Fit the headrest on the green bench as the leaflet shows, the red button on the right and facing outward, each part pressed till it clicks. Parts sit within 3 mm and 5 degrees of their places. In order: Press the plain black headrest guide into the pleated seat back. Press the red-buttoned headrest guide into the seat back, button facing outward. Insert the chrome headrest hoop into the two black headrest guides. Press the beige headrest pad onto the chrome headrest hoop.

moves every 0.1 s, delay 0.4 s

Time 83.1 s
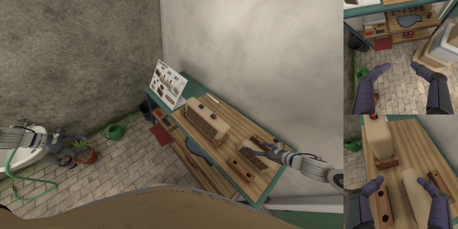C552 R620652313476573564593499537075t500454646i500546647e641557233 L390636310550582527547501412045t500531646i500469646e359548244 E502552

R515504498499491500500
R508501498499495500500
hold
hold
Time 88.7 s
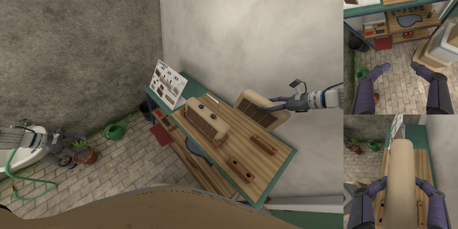C552 R601593346459574553579500561050t500467645i500534646e638550258 L390636310550582527547501412045t500531646i500469646e359548243 E502552

R457496532
R458501530
R462505525
R467506520
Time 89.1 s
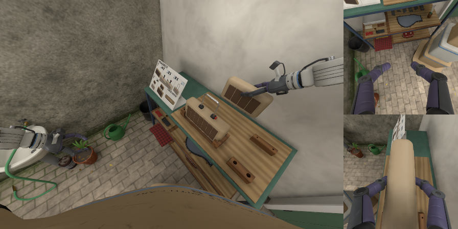C552 R585588359459575553579500561050t500467645i500534646e627551276 L390636310550582527547501412045t500531646i500469646e359548243 E502552

R478505513
R486504508
R494502503
hold
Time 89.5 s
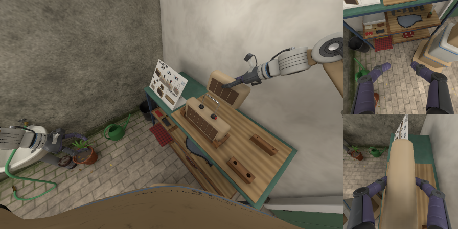C552 R568589372459575552579500561050t500467645i500534646e614551289 L390636310550582527547501412045t500531646i500469646e360548243 E502552

hold
hold
hold
hold
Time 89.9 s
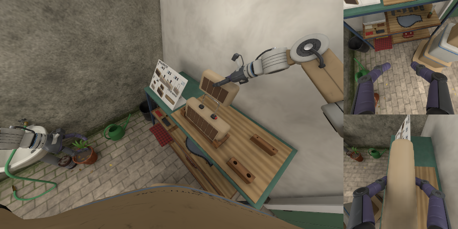C552 R562591375459575553579500561050t500467645i500534646e611552291 L391636310550582527547500412045t500531646i500469646e360548243 E502552

R502498497
hold
hold
hold
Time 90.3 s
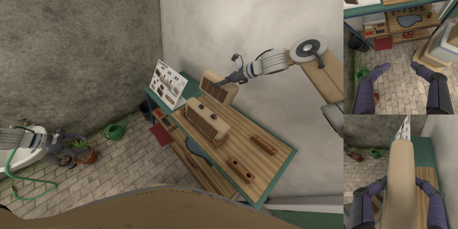C552 R562591375459574553579500561050t500467645i500534646e611552291 L390636310550582527547500412045t500531646i500469646e360548243 E502552

R502502499
R502505500
R501507499
R501506498
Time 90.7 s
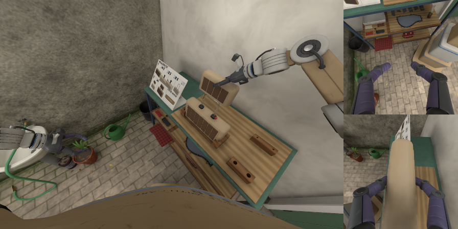C552 R562591375459574553579500561050t500467645i500534646e611552290 L390636310550582527547500412045t500531646i500469646e360548243 E502552

R501506498e501500499
R501506498
R501506498
R501506498
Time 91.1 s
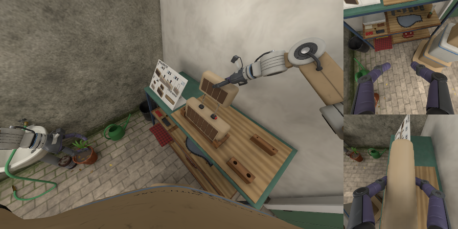C552 R562594375459574553579500561050t500467645i500534646e611554290 L390636310550582527547500412045t500531646i500469646e360548243 E502552

hold
hold
hold
hold
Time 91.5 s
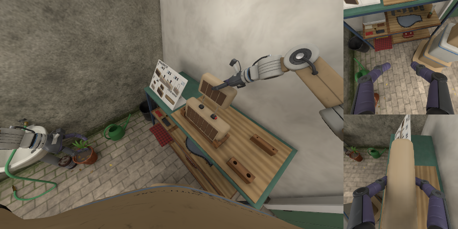C552 R562597375459574553579500561050t500467645i500534646e612555290 L390637310550582527547500412045t500531646i500469646e360548243 E502552

hold
R502506498
R502515498
R502523498
R501525499501500500500
R501523499
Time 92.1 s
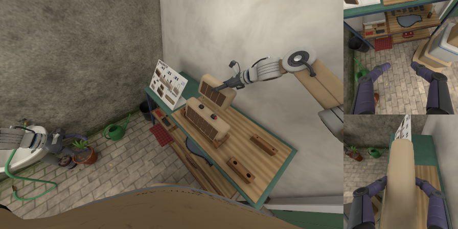C552 R562598376459574553579500561050t500467645i500534646e612555289 L391637310551582527547500412045t500531646i500469646e360548243 E502552

R501520498
R502514498
R502510498500500500500
R501507499
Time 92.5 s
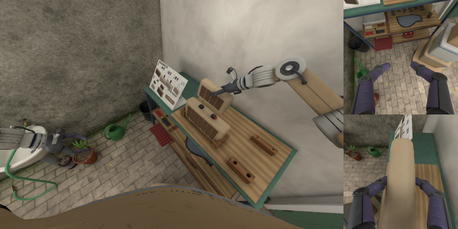C552 R562608376459574553579500561050t500467645i500534646e611561288 L391637310550582527547500412045t500531646i500469646e360548243 E502552

R501506498
R502504498
hold
hold
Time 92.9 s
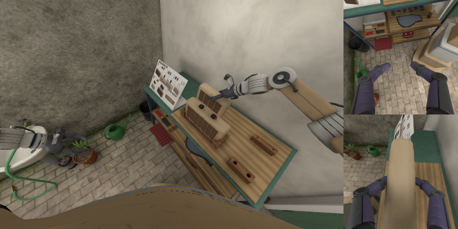C552 R563615376459574553579500562050t500467645i500534646e610563287 L391637310550582527547500412045t500531646i500469646e360548243 E502552

R503499498
R503496498
hold
hold
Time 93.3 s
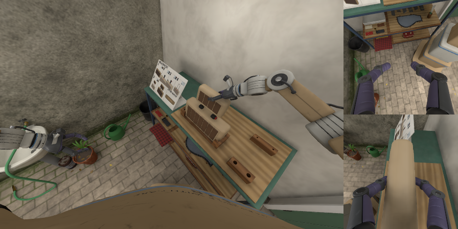C552 R563616376458574553579500561050t500467645i500534646e610564287 L391637310551582527547500412045t500531646i500469646e360548243 E502552

R502496497
hold
R502497498t500524493i500465488
Rt500508499i500487498
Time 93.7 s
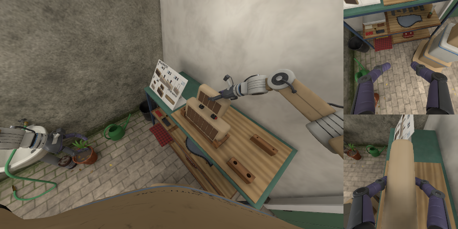C552 R563615376459574553579500561050t500467645i500534646e610563287 L391637310550582527547500412045t500531646i500469646e360548243 E502552

Rt500499500i500501500
Rt500497500i500503500
Rt500496500i500505500
Rt500489500i500512500
Rt500488500i500510500
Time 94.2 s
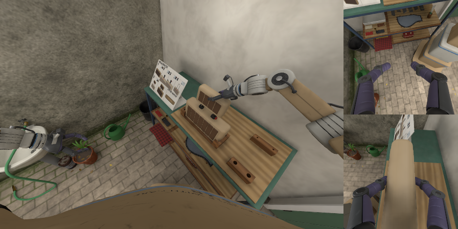C552 R562615376459574553579500561053t500465646i500534647e610563287 L391637310550582527547501412045t500531646i500469646e360548243 E502552

Rt500493500
Rt500499500i500502500
hold
R501497498
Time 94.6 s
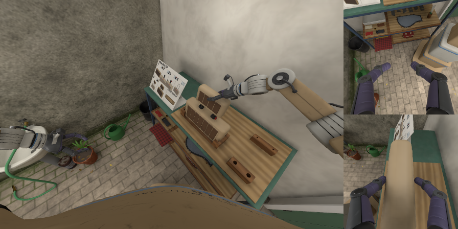C552 R563615376459574553579500561072t500455646i500544647e610563287 L391637310550582527547500412045t500531646i500469646e360548243 E502552

R501488498
R502477497
R506467492
R511462485
R520472473
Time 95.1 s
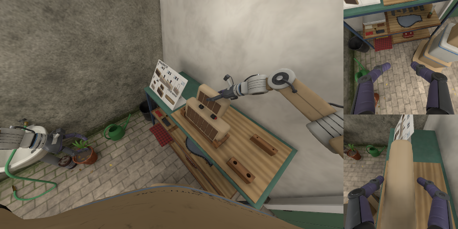C552 R563614376459574553579500561076t500453646i500546647e610563287 L391637310550582527547500412045t500531646i500469646e360548243 E502552

R529483462e532494473
R534489456
R533491457
R528492463
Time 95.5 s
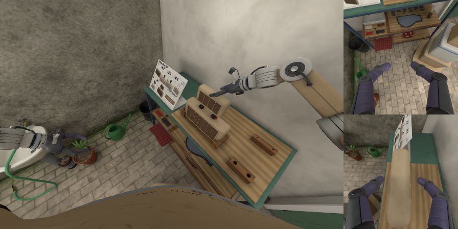C552 R566601372459574554579499561076t500453646i500546647e617558284 L391637310551582527547500412045t500531646i500469646e360548243 E502552

R524493468
R517495477
R511497485
R506498491
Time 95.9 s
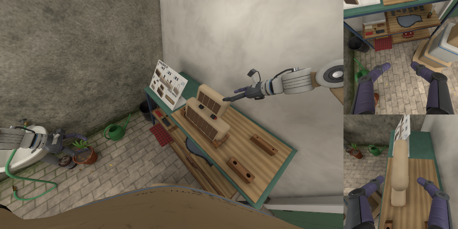C552 R579597355460574554579499561076t500453646i500546647e631556269 L390637310550582527547500412045t500531646i500469646e360548243 E502552

hold
hold
hold
hold
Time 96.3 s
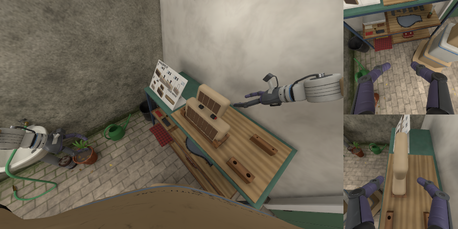C552 R585595347459574553579500561076t500453646i500546647e636554261 L390637310550582527547500412045t500531646i500469646e360549243 E502552

hold
hold
hold
hold
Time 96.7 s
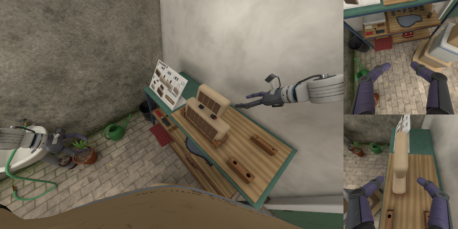C552 R585595346459574553579500561076t500453646i500546647e636554261 L390637310550582527547501412045t500531646i500469646e360549243 E502552

hold
hold
hold
hold
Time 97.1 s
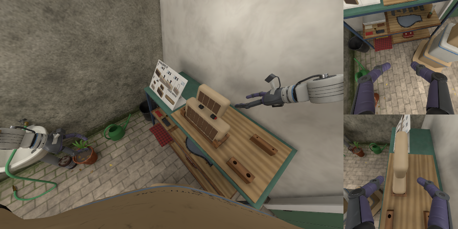C552 R585595346459574553579500561076t500453646i500546647e636554261 L390637310550582527547501412045t500531646i500469646e360549243 E502552

done
